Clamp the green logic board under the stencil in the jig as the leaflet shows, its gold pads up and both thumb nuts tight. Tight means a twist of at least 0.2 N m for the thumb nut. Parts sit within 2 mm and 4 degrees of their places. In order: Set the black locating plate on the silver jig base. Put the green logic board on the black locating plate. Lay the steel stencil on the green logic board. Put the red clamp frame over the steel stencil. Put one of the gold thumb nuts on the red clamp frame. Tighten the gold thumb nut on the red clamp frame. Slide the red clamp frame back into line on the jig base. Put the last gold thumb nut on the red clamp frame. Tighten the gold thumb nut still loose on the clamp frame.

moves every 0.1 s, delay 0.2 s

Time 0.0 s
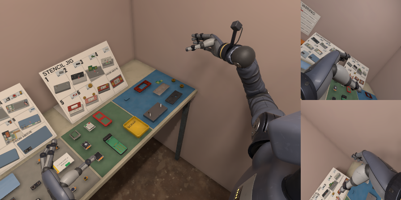C544 R540602438409524533535504594096t515488623i521606624m504606625r487607622l472604602e618655414 L442626327524509597592529475096t515512623i521394624m504394625r487393622l472396602e495691242

hold
R500498500 L500498500
R500492500e500492500 L500492500e500492500
R500485500e500485499 L500484500e501484500
R501479499e500479500 L500478499e500479500
R501474499e500474502 L501475499e497478501
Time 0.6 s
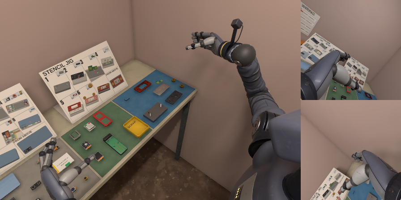C544 R539599438409524533535504593096t515488623i521606624m504606625r487607622l472604602e618654414 L442623327524509597592529475096t515512623i521394624m504394625r487393622l472396602e494689242

R500474500e500474503 L500476500e497478501
R499479500e500479501 L500479500e499480500
R500482500e500482500 L500481500e501481500
R500482500e500482499 L500482500e501481500
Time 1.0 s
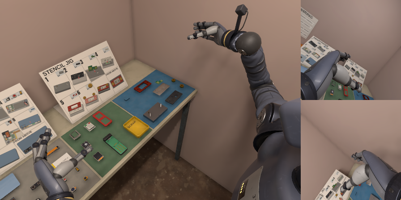C544 R540588438409524533535503593096t515488623i521606624m504606625r487607622l472604602e618643415 L442612327524509597592529475096t515512623i521394624m504394625r487393622l472396602e494680243

R500480499e500481500 L500481500e501481500
R500480499e500480500 L500480500e500480500
R500480500e500480500 L500480499e500480500
R500482500e500483499 L500482499e501481499
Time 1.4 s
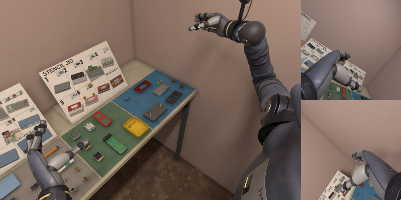C544 R540580438409524533535504593096t515488623i521606624m504606625r487607622l472604602e618634415 L442604327524509597592529475096t515512623i521394624m504394625r487393622l472396602e494671243

R500487500e500488497 L500487500e504484498
R500494500 Le504491499
hold
R500500500
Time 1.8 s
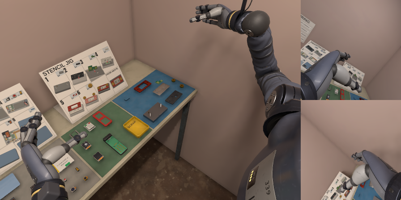C544 R540573438409524533535504594096t515488623i521606624m504606625r487607622l472604602e618627414 L442597327524509597592529475096t515512623i521394624m504394625r487393622l472396602e494663242

hold
hold
hold
B506500507
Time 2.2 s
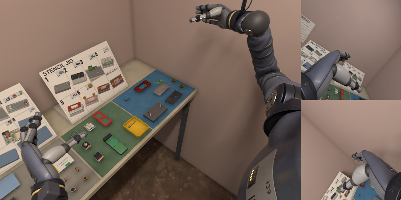C544 R540573438409524533535504594096t515488623i521606624m504606625r487607622l472604602e618627414 L442597327524509597592529475096t515512623i521394624m504394625r487393622l472396602e495662242

B519500521
L497501500 B532501536
R490502501 B543502549
R490502500 L491504499 B552503558
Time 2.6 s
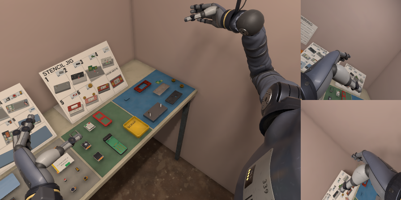C544 R531573438407523530531504595096t515488623i521606624m504606625r487607622l472604602e611627416 L438596323520509598593529479096t515512623i521394624m504394625r487393622l472396602e493662241

B558503562
R499499498 B559503563
B556503562
B551503557
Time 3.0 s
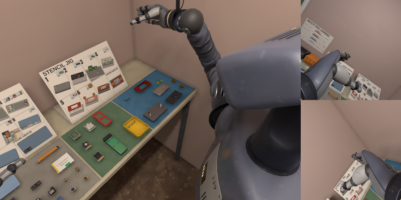C544 R485574434404524515516504599096t515488623i521606624m504606625r487607622l472604602e567627426 L412597306504509600596529494096t515512623i521394624m504394625r487393622l472396602e480662233

B542502546
R503498499 B531501533
L505497501 B517501518
R508498502 B505501504
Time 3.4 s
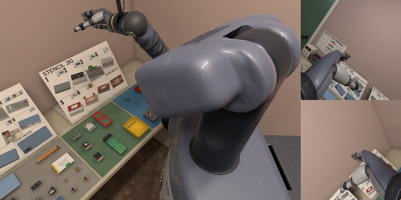C544 R434574421403525497498503600096t515488623i521606624m504606625r487607622l472604602e521626429 L387598281486509599595528511096t515512623i521394624m504394625r487393622l472396602e469662224

L507497503 B500500489
B499500477
R501500501 L499500502 B499500465
R498501501 B500500454
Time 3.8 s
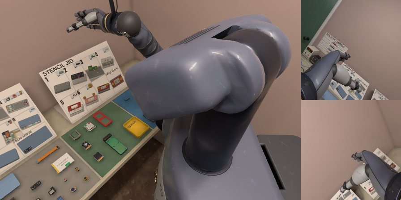C544 R434573421403524497498503600096t515488623i521606624m504606625r487607622l472604602e514627428 L386597282486509599595529511096t515512623i521394624m504394625r487393622l472396602e466662223

L499500501 B501500445
R502500501 B500500437
L502499501 B499500431
L502499501 B500500427
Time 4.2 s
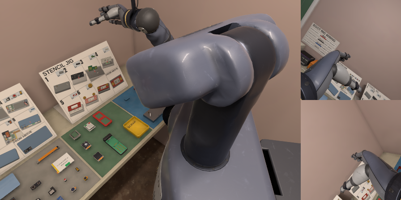C544 R450573433403524509510503599096t515488623i521606624m504606625r487607622l472604602e532627430 L384597301498509600596529499096t515512623i521394624m504394625r487393622l472396602e457662233

B500500426
R499500500 B500500426
B500500429
B500500433
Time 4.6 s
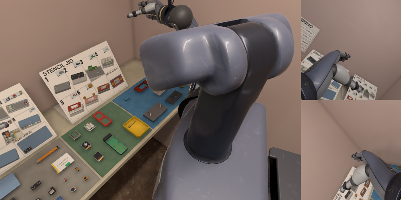C544 R488573449409524533535504594096t515488623i521606624m504606625r487607622l472604602e562627426 L391597338523509597593529475096t515512623i521394624m504394625r487393622l472396602e445662251

B500500439
B500501447
B500501458
R498499499 L498500498 B500501469
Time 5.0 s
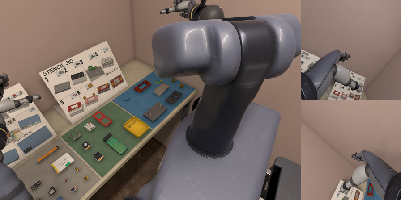C544 R520573455417524550553504585096t515488623i521606624m504606625r487607622l472604602e589627417 L403597365542509590586529457096t515512623i521394624m504394625r487393622l472396602e438662270

B500501480
R498500499
R498500500 L499500498
hold
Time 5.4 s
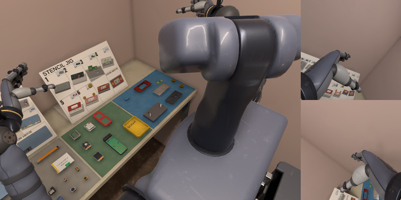C544 R534573455422524557560504580096t515488623i521606624m504606625r487607622l472604602e601627411 L409597376550509586582529450096t515512623i521394624m504394625r487393622l472396602e436662280

hold
hold
hold
B500500500
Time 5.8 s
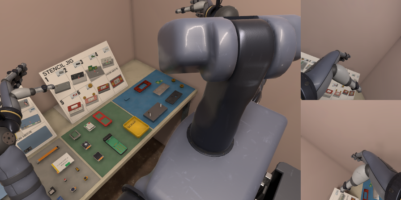C544 R533573455422524557560504580096t515488623i521606624m504606625r487607622l472604602e602627411 L409597375549509587582529450096t515512623i521394624m504394625r487393622l472396602e436662280

Ri499500500m500493500r500499500
Ri497500500m500467494r500480501l501492504
Ri495500500m501445473r501448487l503463506
Ri495500500m502450457r502438457l507439486
Rm502473461r502459447l506447460
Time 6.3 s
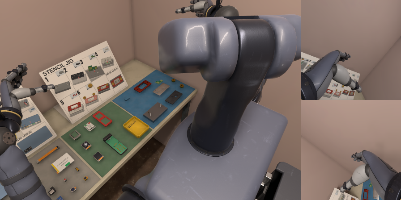C544 R533573455422524557560504580096t515488623i520606624m504594625r487601622l472603603e602627411 L409597375549509587582529450096t515512623i521394624m504394625r487393622l472396602e436662280

Rl504474456
Rm500497492r501499488l500497475
Rm500500495r501500498l500500492
Rm500500496r500500498l501500498
